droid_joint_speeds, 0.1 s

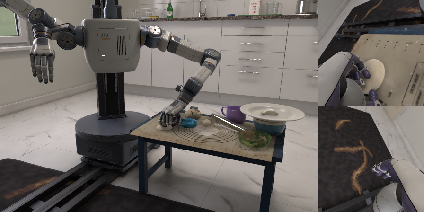R joints -19 128 17 125 81 -42 64, 496 -293 277, 0 0 -100, 100 0 0, 96, tips 15 -12 123, 21 106 124, 4 106 125, -13 107 122, -28 104 102. L joints 44 62 -72 107 96 -45 -53, 427 191 -3, 1 -6 -100, -15 99 -6, 13, tips 17 -27 106, 17 -67 107, 6 -43 74, -10 -40 66, -21 -39 60. Torso joints 250. Camera 1527 -219 437, -91 30 -27, 31 95 0

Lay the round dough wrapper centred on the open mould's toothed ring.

[0.00, 0.00, 0.00, 0.00, 0.00, 0.00, 0.00, 0.00, 0.000, 0.000, 0.000, 0.000, 0.000, 0.000, 0.000, 0.000, 0.000, 0.000, 0.000, 0.000, 0.000, 0.000, 0.000, -0.01, 0.00, 0.00, -0.01, 0.00, 0.00, -0.01, 0.87, 0.000, -0.026, 0.004, 0.002, 0.020, 0.005, 0.000, 0.000, 0.000, 0.000, 0.000, 0.000, 0.000, 0.000, 0.000, 0.000]
